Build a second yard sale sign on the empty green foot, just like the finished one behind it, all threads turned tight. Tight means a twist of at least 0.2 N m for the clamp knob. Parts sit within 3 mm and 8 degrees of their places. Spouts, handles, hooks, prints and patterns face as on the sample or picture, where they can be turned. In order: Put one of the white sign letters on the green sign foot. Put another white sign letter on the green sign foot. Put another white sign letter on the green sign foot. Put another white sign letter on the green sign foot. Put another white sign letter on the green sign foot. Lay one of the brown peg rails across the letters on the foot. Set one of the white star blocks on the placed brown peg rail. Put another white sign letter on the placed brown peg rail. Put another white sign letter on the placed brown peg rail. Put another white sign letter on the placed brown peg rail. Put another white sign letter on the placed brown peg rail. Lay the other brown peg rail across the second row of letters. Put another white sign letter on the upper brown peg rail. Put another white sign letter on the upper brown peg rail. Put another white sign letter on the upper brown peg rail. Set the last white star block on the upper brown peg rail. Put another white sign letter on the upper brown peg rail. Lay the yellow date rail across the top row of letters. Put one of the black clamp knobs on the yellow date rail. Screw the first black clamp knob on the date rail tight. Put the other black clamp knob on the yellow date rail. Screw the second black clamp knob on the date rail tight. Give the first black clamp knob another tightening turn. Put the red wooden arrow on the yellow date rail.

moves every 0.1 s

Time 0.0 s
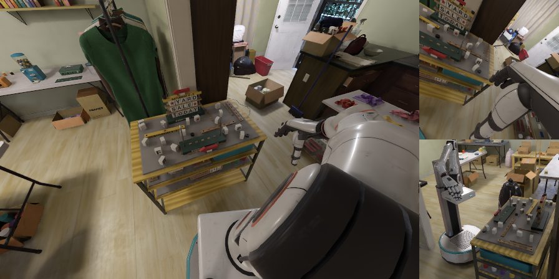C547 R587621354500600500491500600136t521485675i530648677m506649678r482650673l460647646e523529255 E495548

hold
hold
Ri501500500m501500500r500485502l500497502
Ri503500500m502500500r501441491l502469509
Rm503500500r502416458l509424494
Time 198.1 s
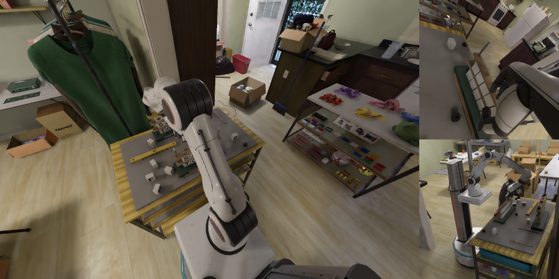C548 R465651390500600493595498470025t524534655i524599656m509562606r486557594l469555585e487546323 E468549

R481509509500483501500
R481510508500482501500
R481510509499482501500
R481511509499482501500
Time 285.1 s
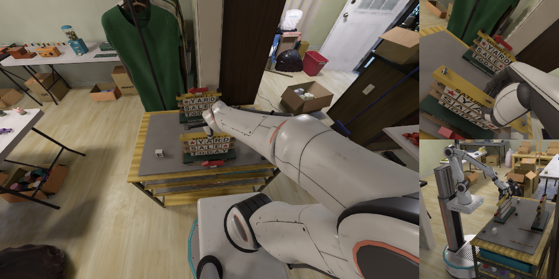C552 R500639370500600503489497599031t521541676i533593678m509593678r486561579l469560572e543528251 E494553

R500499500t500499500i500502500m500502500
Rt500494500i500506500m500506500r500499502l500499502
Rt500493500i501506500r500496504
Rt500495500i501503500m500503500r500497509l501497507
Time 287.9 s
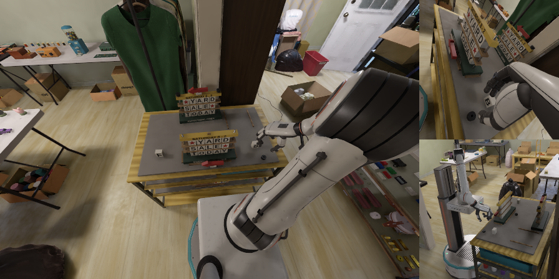C552 R580658364499600501422499563048t521531676i533601678m509602678r486557594l470556585e554531289 E494553

R514536497499495499500
R507526499
R502516499
hold
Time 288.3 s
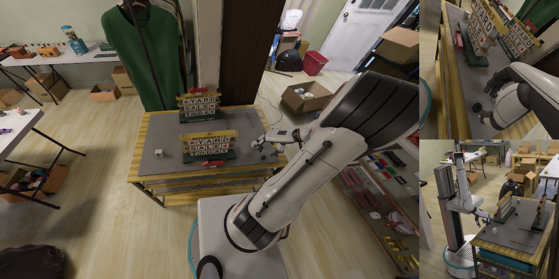C552 R584671363499600500419500559048t521531676i533601678m509602678r486557594l470556585e563536296 E494553

hold
hold
hold
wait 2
R498500499
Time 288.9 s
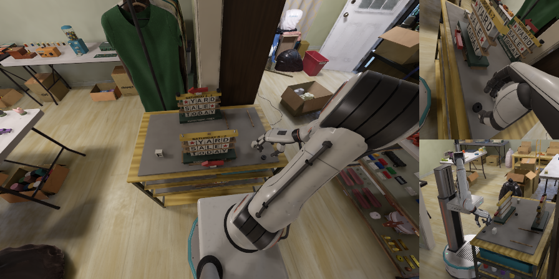C552 R584671363500600500419500559048t521531676i533601678m509602678r486557594l470556585e563535296 E494553

hold
hold
R500499500
hold
R500500499
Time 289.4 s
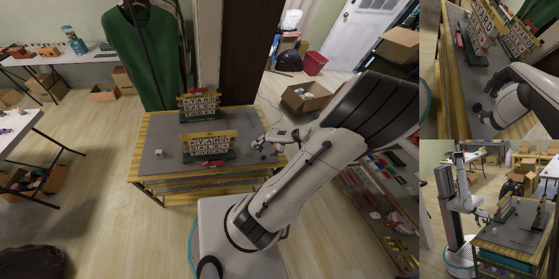C552 R584671363500600500419500559048t521531676i533601678m509602678r486557594l470556585e563535296 E494553

R500507499500502500500
R501515499500505500500
R502524499501505499500
R502529499501504499500
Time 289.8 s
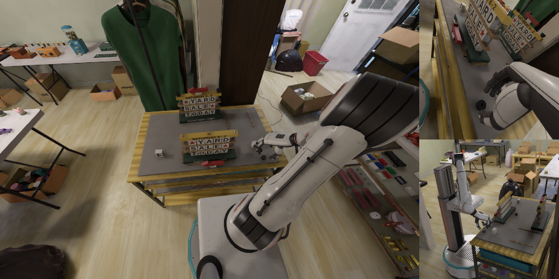C552 R585678363500600500423500563048t521531676i533601678m509602678r486557594l470556585e565537298 E494553

R501526500
R499519500
R499509499
hold
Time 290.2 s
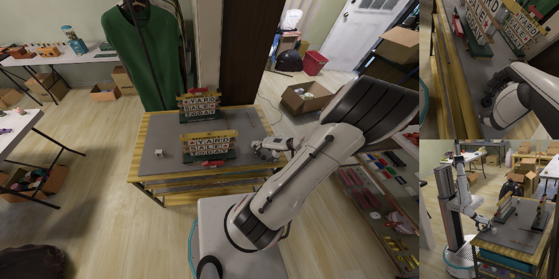C552 R585686363500600500424500565048t521531676i533601678m509602678r486557594l470556585e570541302 E494553

R500499499
hold
Rt501503500i500497500m500497500
Rt501508500i500492500m500491500
Rt500512500i500488500m500487500
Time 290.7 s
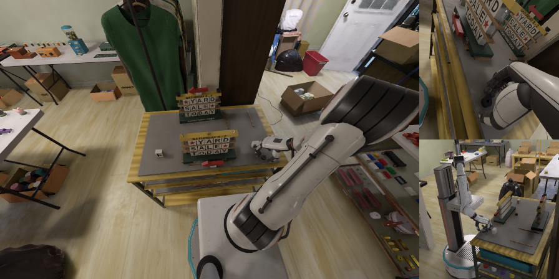C552 R585686363500600501424500565042t521534676i533598678m509598678r486557594l470556585e570541302 E494553

Rt500511500i500488500m500487500
Rt500510500i500488500m499488500
Rt500506500i500495500m500498500
Rt500502499i500499499m500498499
